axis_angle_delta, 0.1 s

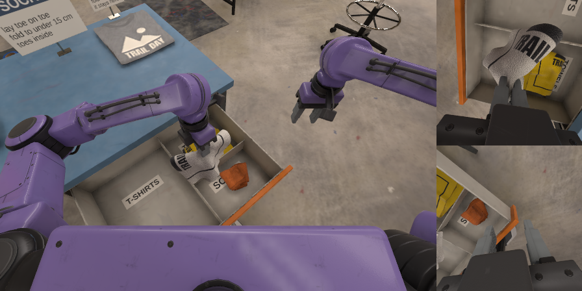R 452 -259 953, 0 0 -100, 0 -100 0, 46. L 354 44 929, -12 -9 -99, 77 62 -15, 9. Base. Head 0 63. Camera 113 0 1430, 45 0 -89, 0 -100 0

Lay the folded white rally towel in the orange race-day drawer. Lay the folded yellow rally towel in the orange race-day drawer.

right position: 0.0 0.0 0.0
left position: 0.6 -3.2 -2.3; rotation: -0.64 -0.69 -0.35 0.5; gripper: 0.5
base: 0.0 0.0 0.0
